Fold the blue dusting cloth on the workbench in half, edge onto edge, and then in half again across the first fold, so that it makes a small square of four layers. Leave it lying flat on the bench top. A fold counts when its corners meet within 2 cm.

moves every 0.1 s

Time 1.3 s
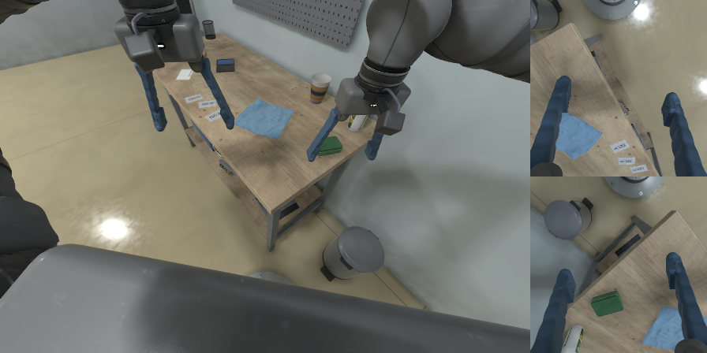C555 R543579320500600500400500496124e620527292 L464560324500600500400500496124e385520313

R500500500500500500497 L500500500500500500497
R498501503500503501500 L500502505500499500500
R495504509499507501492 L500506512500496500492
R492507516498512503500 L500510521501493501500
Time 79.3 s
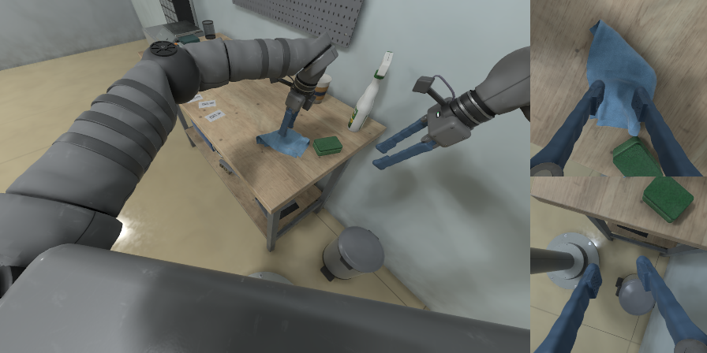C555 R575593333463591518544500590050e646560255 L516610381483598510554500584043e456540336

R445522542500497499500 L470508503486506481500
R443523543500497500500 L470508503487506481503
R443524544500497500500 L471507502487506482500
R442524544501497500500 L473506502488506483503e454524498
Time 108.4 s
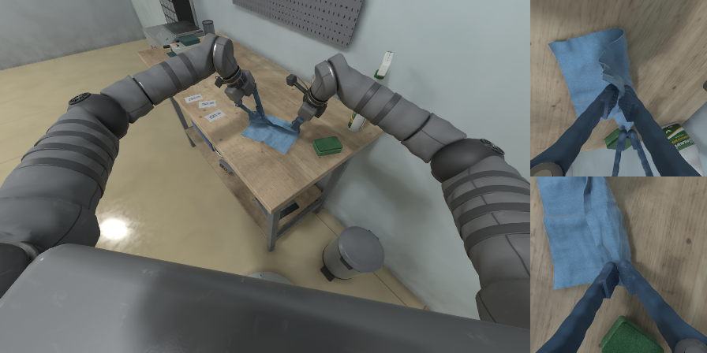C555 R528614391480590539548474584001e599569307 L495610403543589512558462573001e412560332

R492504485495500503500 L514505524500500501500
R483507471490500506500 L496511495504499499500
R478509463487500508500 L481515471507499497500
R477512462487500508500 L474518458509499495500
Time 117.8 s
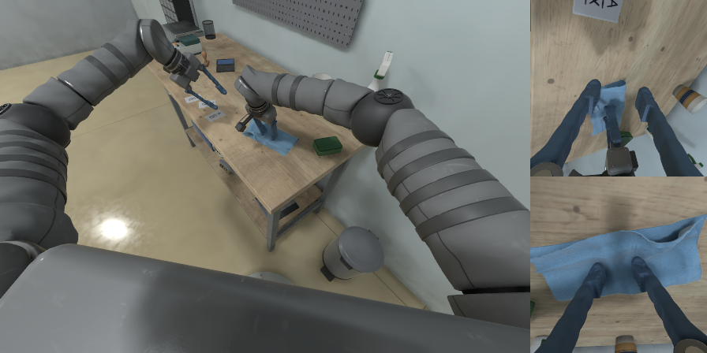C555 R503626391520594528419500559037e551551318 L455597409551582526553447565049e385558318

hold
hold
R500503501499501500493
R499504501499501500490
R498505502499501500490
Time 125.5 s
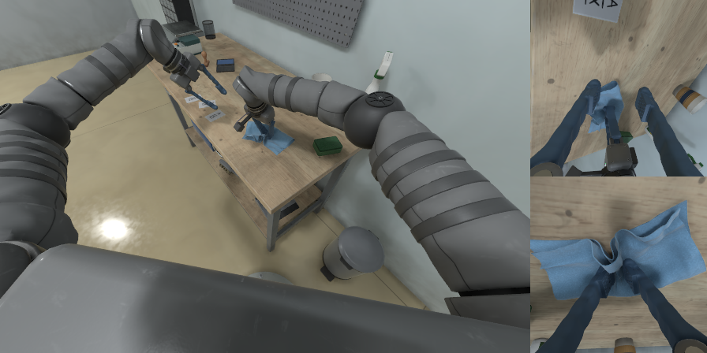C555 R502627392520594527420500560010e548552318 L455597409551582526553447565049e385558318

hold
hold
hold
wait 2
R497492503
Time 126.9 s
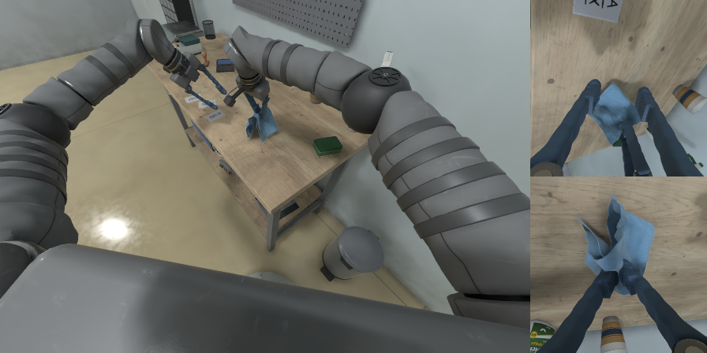C555 R495606398514594532420491559002e543541317 L455597409551582526553447565049e385558318

R486466510505500506500
R490477507
R495488504502500503500
hold
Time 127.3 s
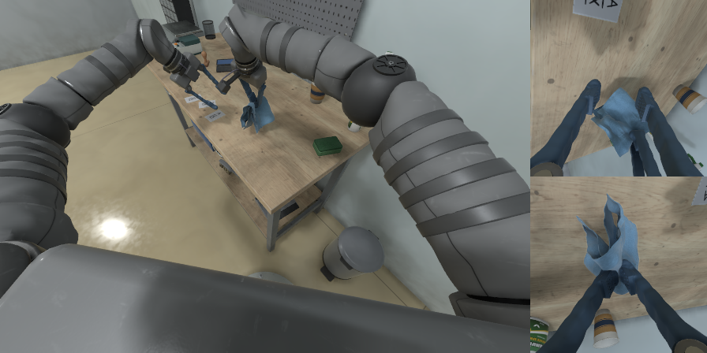C555 R490596401508593537421484559002e542538316 L455597409551582526553447565049e385558318

R500498501
hold
hold
hold
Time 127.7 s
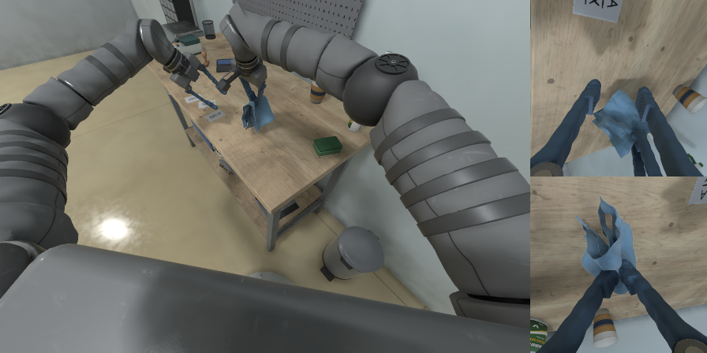C555 R490595401507593537421483559002e543537316 L455597409551582526553447565049e385558318

hold
hold
hold
hold
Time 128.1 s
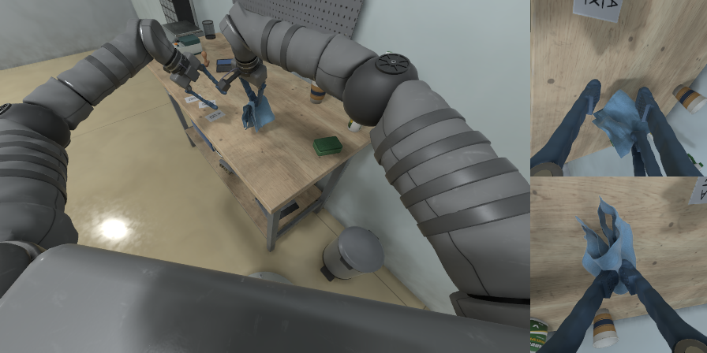C555 R490595401507593537421483559002e543537316 L455597409551582526553447565049e385558318

hold
hold
hold
hold
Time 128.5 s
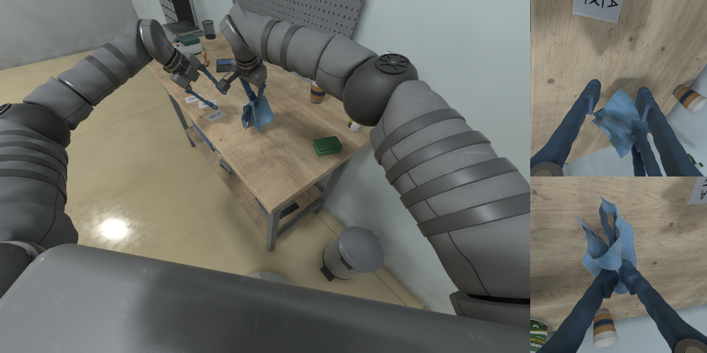C555 R490595401507593537421483559002e543537316 L455597409551582526553447565049e385558318

hold
hold
hold
hold
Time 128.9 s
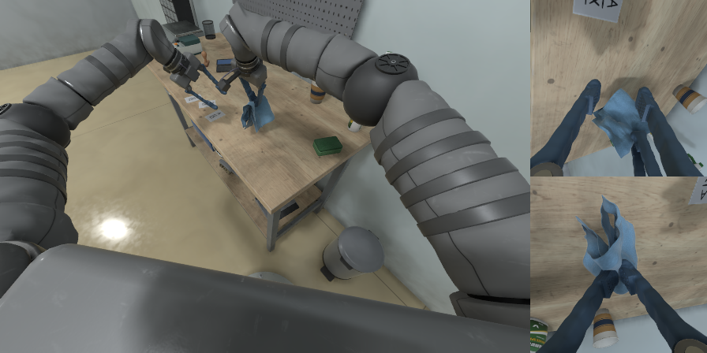C555 R490595401507593537421483559002e543537316 L455597409551582526553447565049e385558318

hold
hold
hold
hold
R505506496503500504500
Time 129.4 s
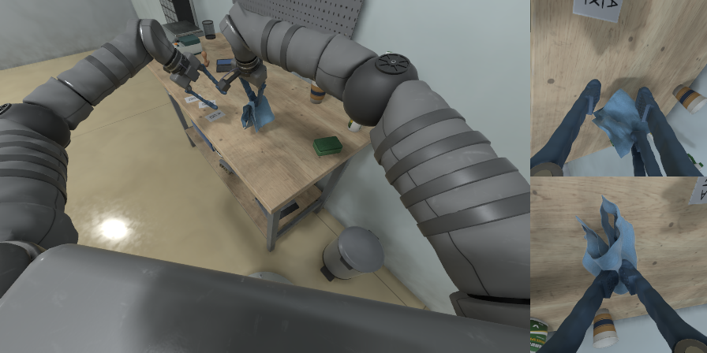C555 R490595401507592537421483559002e543537316 L455597409551582526553447565049e385558318

R511513492506500508500e554512507
R519521486509500513500e581521507
R524526482511499516500e591531502
R528530478512499517500
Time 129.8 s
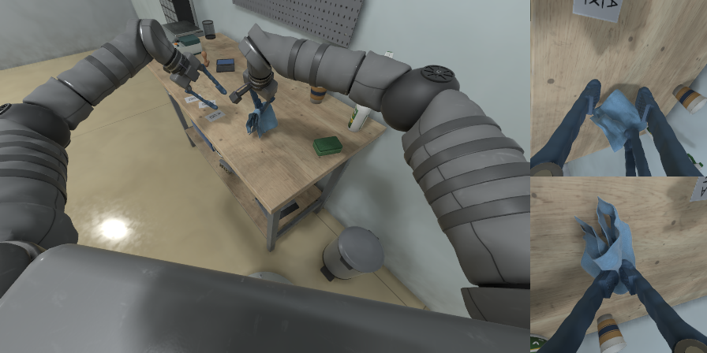C555 R496602398497589546424468556002e562542318 L455597409551582526553446565049e385558318

R530533476511499517500
R531534474511499516500
R532533473510500515500
R533531472509500514500
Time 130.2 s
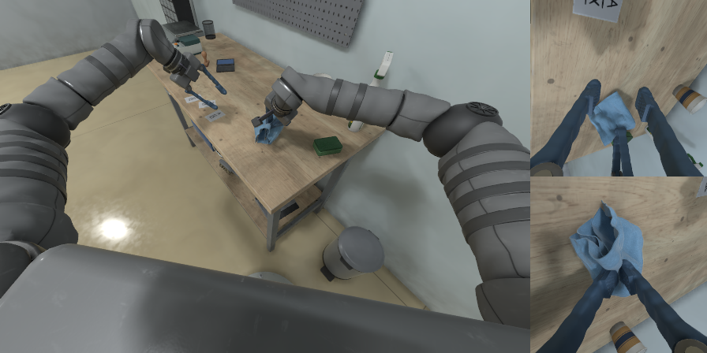C555 R506612390482581556431449551002e588555314 L455597409551582526553446565049e385558318

R535528471508500512500
R536524471507500510500
R537519471506499508500
R533514474
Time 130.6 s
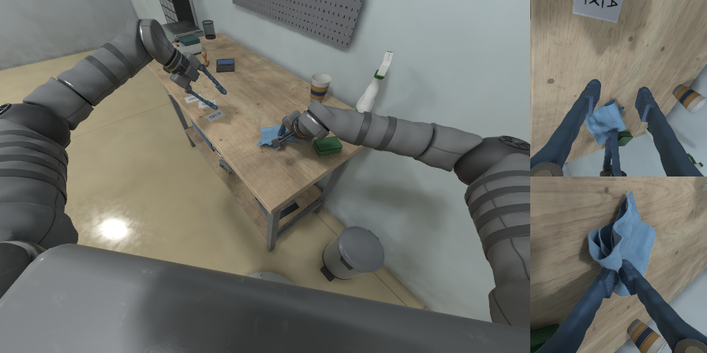C555 R517619381474574562437438547002e606565304 L455597409551582526553446565049e385558318

R528510478503500504500
R519506486
hold
hold
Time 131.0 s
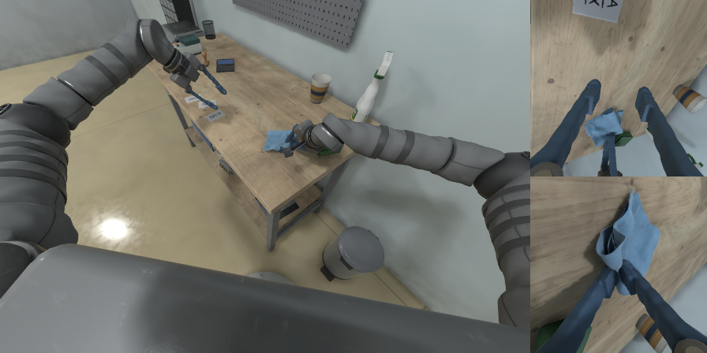C555 R523621377472572564438436545002e615568297 L455597409551582526553447565049e385558318

R501500499
hold
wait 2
R493490504498500497500
R485480509495500494500
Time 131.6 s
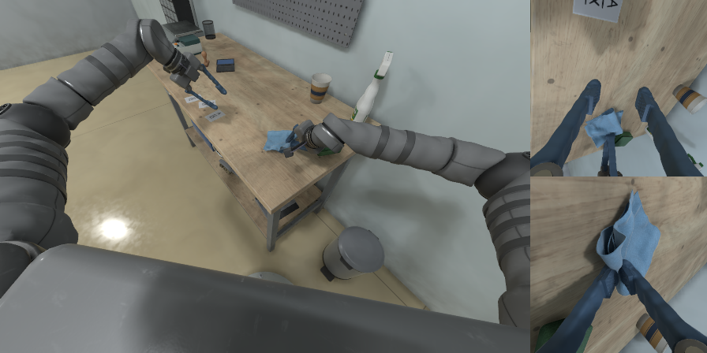C555 R523621377472572564438436546002e615568298 L455597409551582526553447565049e385558318

R475468514492500491500
R469462517491500488500
R465459519490500487500
R462459521489500486500
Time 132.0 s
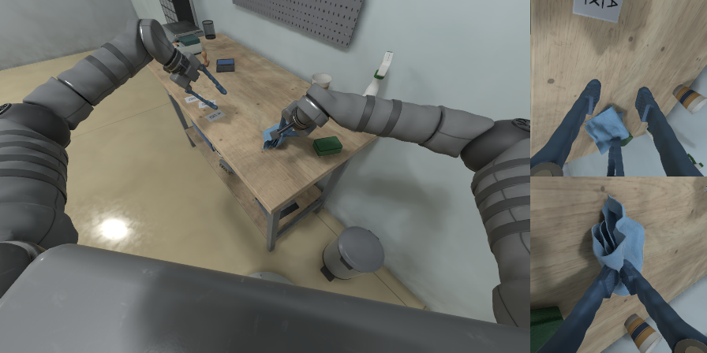C555 R514610382481580557432447551002e602555308 L455597409551582526554447565049e385558318

R460461522489500485500e425453530
R457465523489500485500
R455473524490500487500
R454482525492500489500
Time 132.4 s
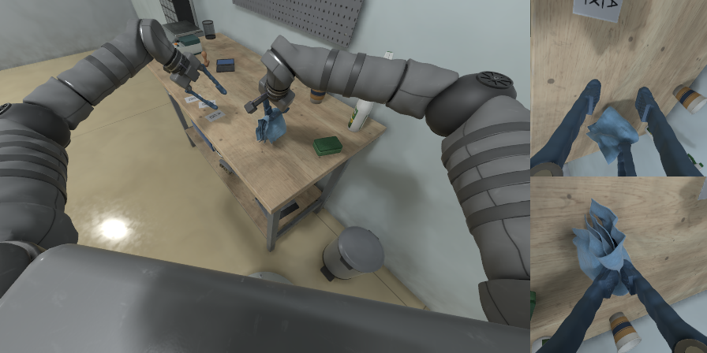C555 R502600389494588547425465556002e578542316 L455597409551582526554447565049e385558318

R458489523494500491500
R465494519496500493500
R477496513
R488498507499500498500
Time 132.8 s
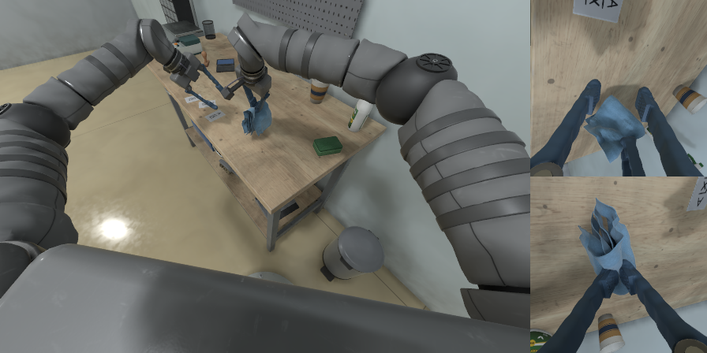C555 R491597395501591541422475558002e556538318 L455597409551582526553447565049e385558318

hold
hold
hold
hold
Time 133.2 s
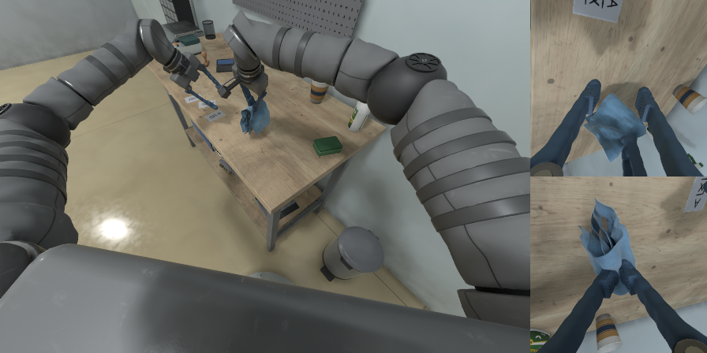C555 R489597396502591541422476558002e553538318 L455597409551582526553447565049e385558318

hold
hold
hold
hold
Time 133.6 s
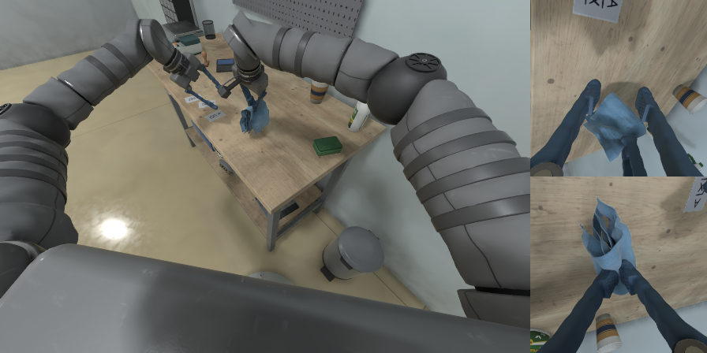C555 R489597396502591541422476558002e553538318 L455597409551582526553447565049e385558318

hold
hold
hold
hold
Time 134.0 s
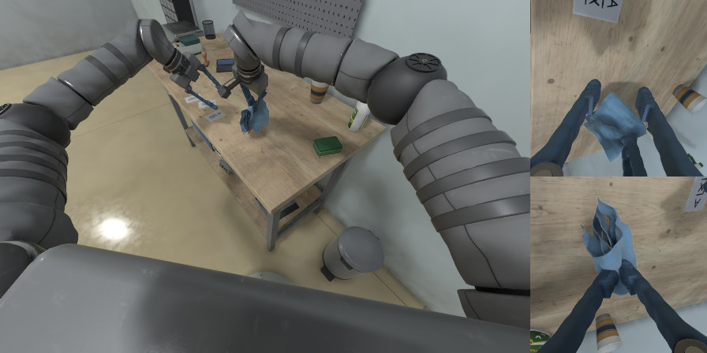C555 R489597396502591541422476558002e553538318 L455597409551582526553447565049e385558318

hold
hold
hold
hold
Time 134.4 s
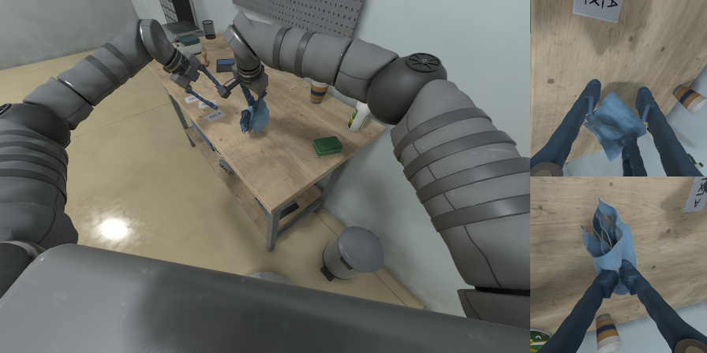C555 R489597396502591541422476558002e553538318 L455597409551582526553447565049e385558318

hold
hold
R500502500
R501510500501500501500
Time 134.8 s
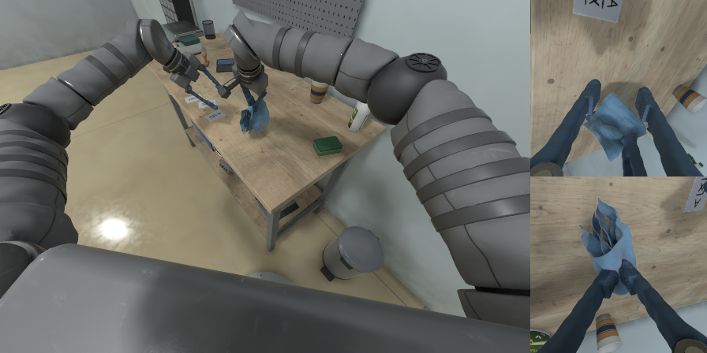C555 R489597396502591541422476558002e553538318 L455597409551582526553447565049e385558318

R502521500502500502500
R506529502504500504500
R510533503505500506500
R518529505507500508500
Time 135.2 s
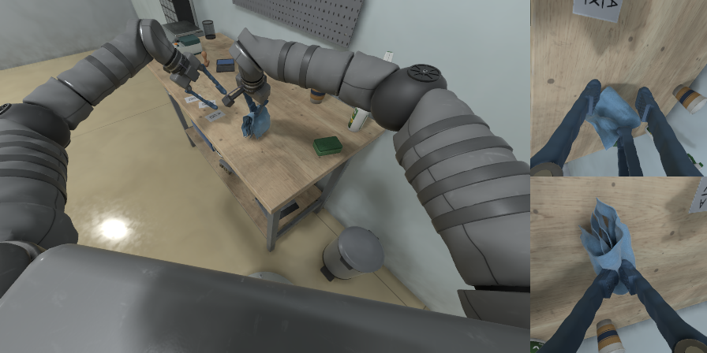C555 R490604396499590544423471557002e558543318 L455597409551582526553447565049e385558318

R525524505507500510500e550530498
R529517504507499510500
R528512503506500509500
R520507502504500506500
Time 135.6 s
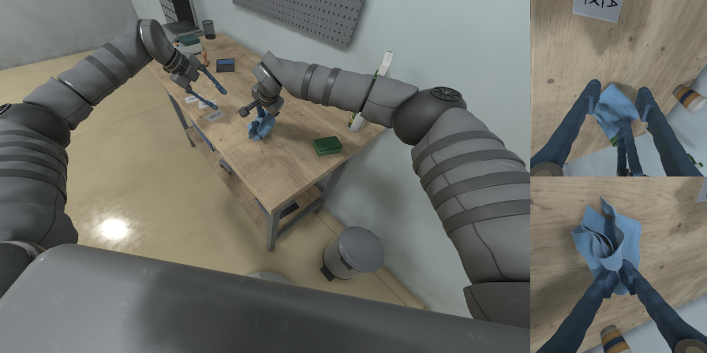C555 R498610398490586550426460554002e573551317 L455597409551582526553446565049e385558318

hold
hold
hold
R501500500
hold
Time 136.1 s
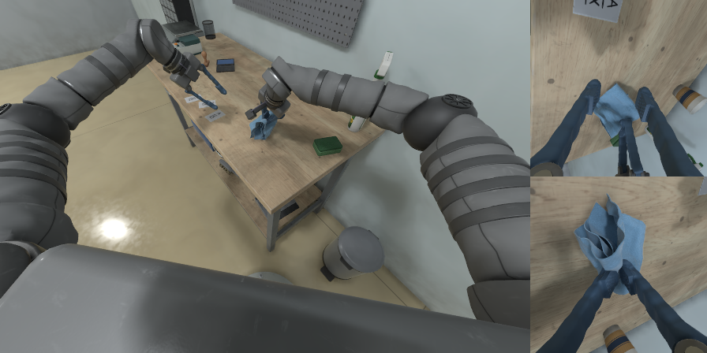C555 R501611398488585552428457554002e578553317 L455597409551582526553447565049e385558318

R501501500501500500500
R506504499502500502500
R513509497504500505500
R520514496505500507500
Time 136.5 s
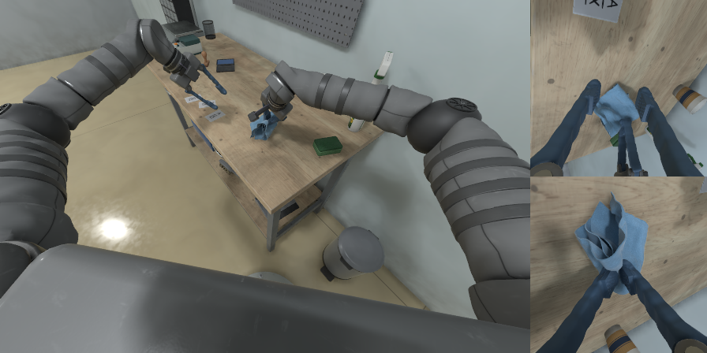C555 R503613398486583554429454553002e580554316 L455597409551582526553447565049e385558318

R524516494506500509500
R525517493507500509500
R527517492507500509500
R528516492506500509500
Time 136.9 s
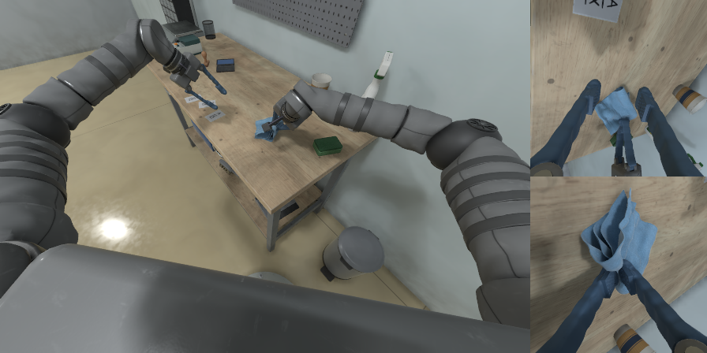C555 R511618396478578559434444549002e593561311 L455597409551582526553446565049e385558318

R528514491506500508500
R526511492505500507500
R522508492504500506500
R516506495
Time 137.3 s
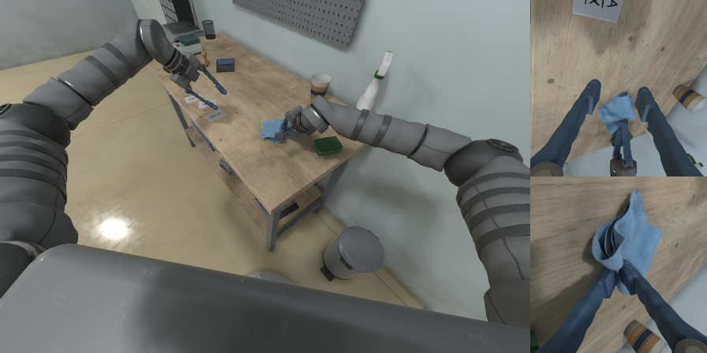C555 R519621393473573563438437546002e604568305 L455597409551582526553446565049e385558318

hold
hold
hold
hold
L512501503499499501506
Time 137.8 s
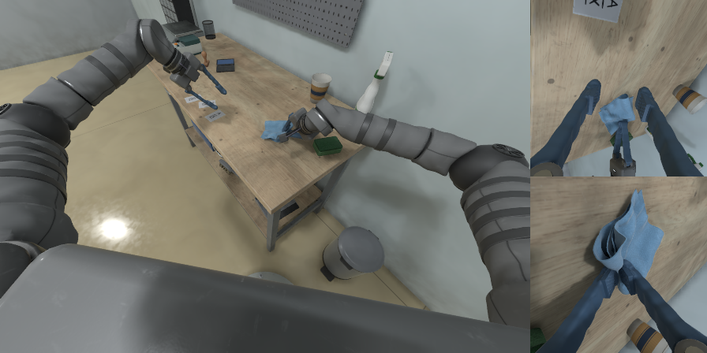C555 R520622393472572563439436546002e607569303 L455597409551582526553447565049e385558318

L525503505499498502515
L540505508498497503500
L550507511498496504525
L558507513497495504500
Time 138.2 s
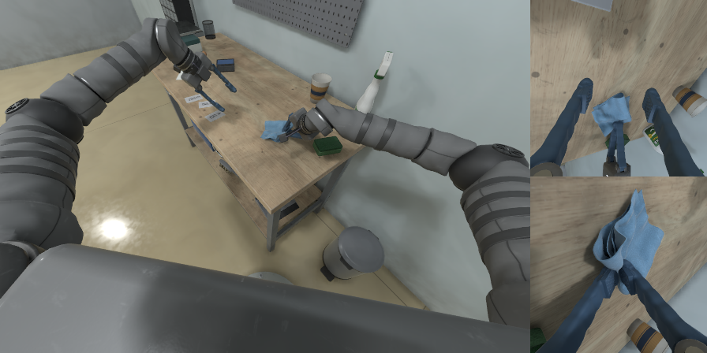C555 R520622393472572563439436546002e607569303 L464599411548584525553449568074e392558323

L563508514497495504510
L566508514497495504500
R500500499501499500500 L567508513497495504510
L567508514497495505500
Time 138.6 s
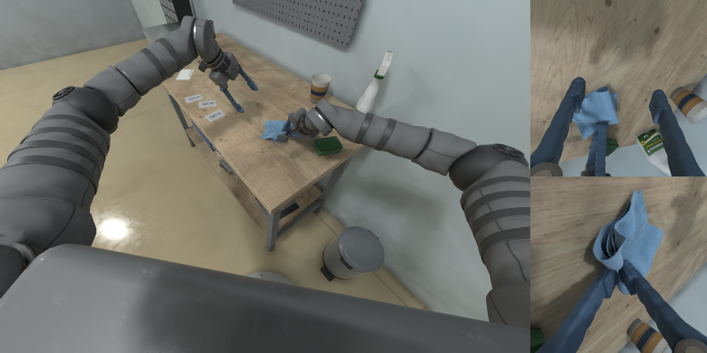C555 R520622393472572563439436546002e607569303 L484601415543587524552454572094e409557332

L567508514497494505511
R500500500 L567510514497494505500
L565511513497495505500
L559518512498496504500
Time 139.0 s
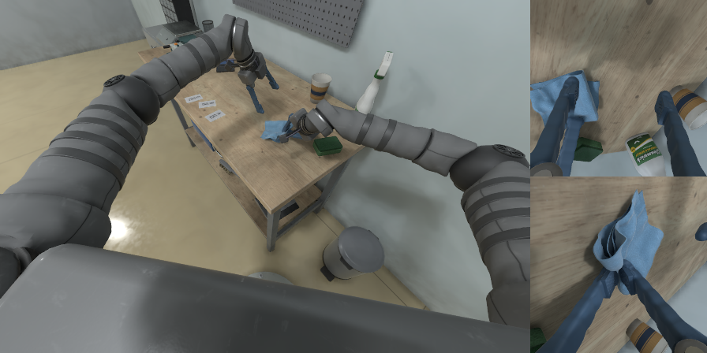C555 R520622393472572564438436545002e607569303 L505604420537590523550460577105e432554337

L552523510499497503500
L541525509500497502500
L532523507
L520516504500498501500
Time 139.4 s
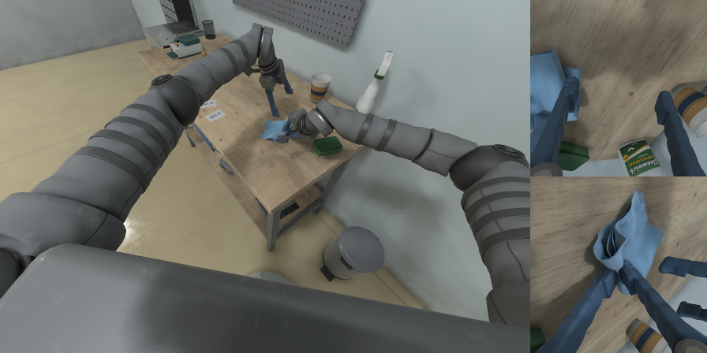C555 R520622393472572564438435545002e607569303 L518610422535591522549462579105e453555337

L511509502
hold
hold
hold
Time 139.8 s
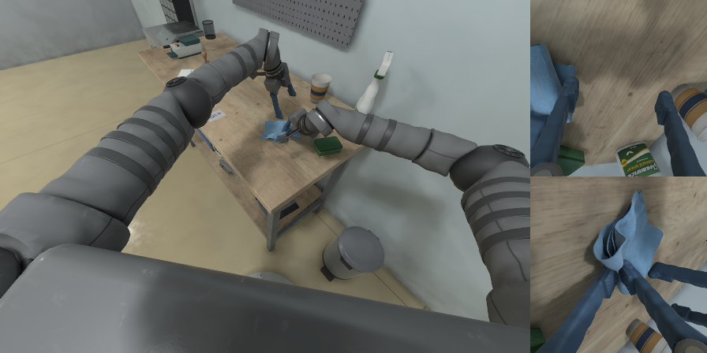C555 R520622393472572564438435545002e607569303 L522613423534591523548463580105e458555336

hold
L500506501
L500512501
L501517501500501500500
L501519501
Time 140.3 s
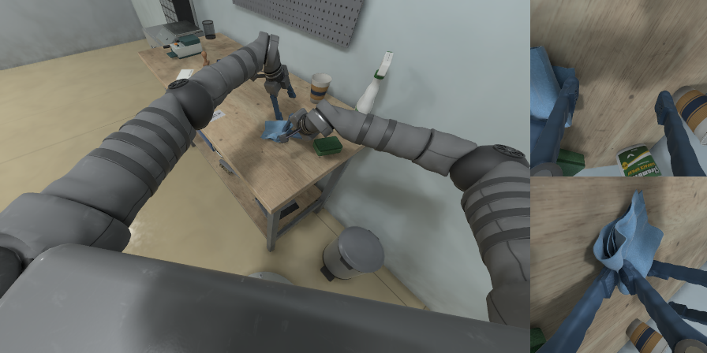C555 R520622393472572564438435545002e607569303 L522615423534591523548463580105e459556335

L501517501
L501513501
L500508501
hold
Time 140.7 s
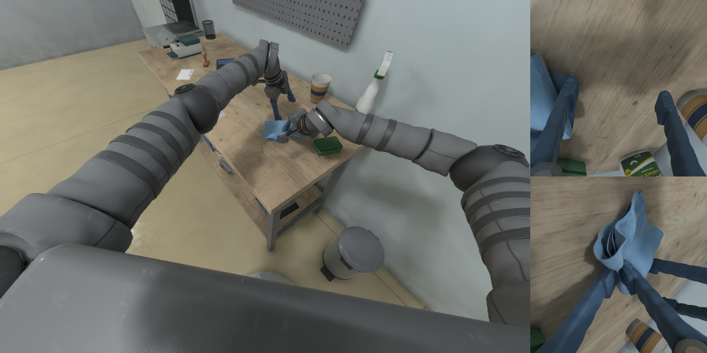C555 R520622393472572564438435545002e607569303 L522620424534591522548463579105e461558335

hold
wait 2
L500501500
L500502500
L500503500500499499500
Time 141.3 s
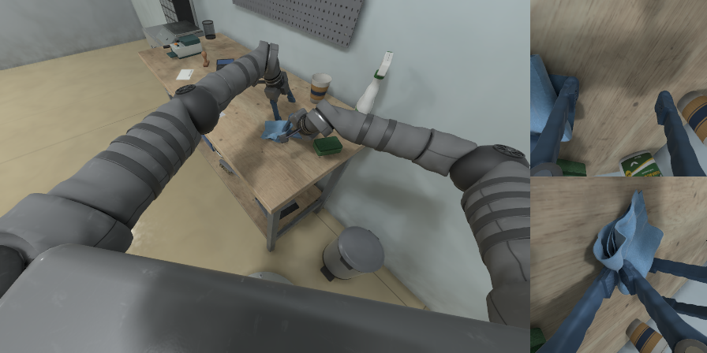C555 R520622393472572564438435545002e607569303 L522621424534591523548463579105e462558335

L500504500
L500504500
L500500500500500500500
hold
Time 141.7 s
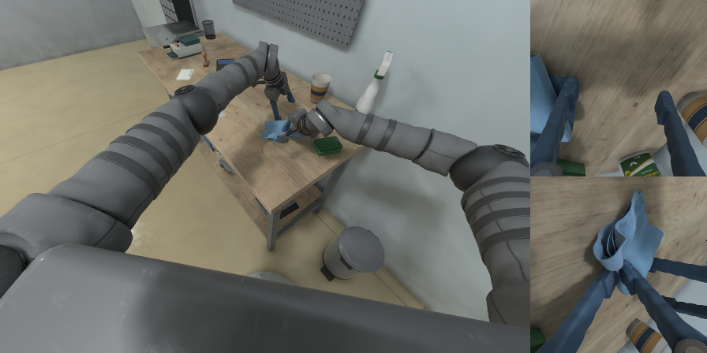C555 R520622393472572564438435545002e607569303 L522621424534591523548463580105e461559335

hold
hold
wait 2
R501499499500504500500
R501498498500508500500
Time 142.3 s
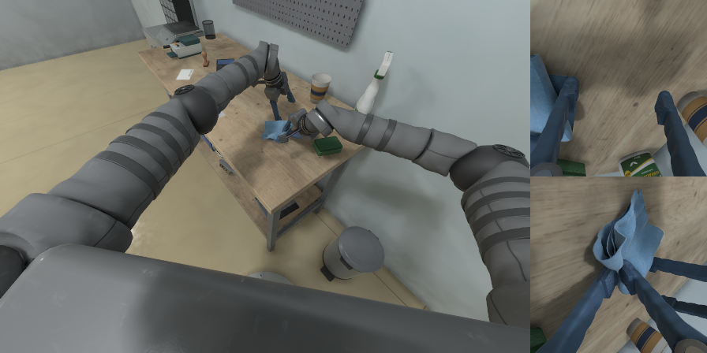C555 R521622393473572564439435546002e607569303 L522621424534591523548463579105e461559335

R502496497500512500500
R502496496500515500500
R503496496500516500500
R502498496500516500500e488490509
